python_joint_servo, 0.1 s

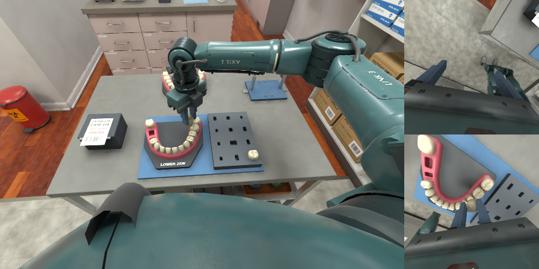R joints 81 30 -91 89 -97 85 31, 492 -123 982, -1 0 -100, 48 -88 0, 23. L joints -3 110 7 107 110 -88 19, 366 443 1153, 0 0 -100, 0 -100 0, 110. Torso joints 486. Base. Head -20 52. Camera 100 -26 1407, 58 -21 -79, -34 -94 0
right.servo_j([1.419, 0.529, -1.580, 1.555, -1.693, 1.491, 0.536])
right.gripper.move(0.023)
left.servo_j([-0.048, 1.913, 0.119, 1.872, 1.916, -1.532, 0.325])
left.gripper.move(0.110)
torso.move(0.486)
base.move(0.000, 0.000, 0.000)
head.move(-0.344, 0.903)

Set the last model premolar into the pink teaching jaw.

right.servo_j([1.413, 0.393, -1.572, 1.460, -1.709, 1.494, 0.742])
right.gripper.move(0.000)
left.servo_j([-0.047, 1.912, 0.118, 1.872, 1.916, -1.532, 0.324])
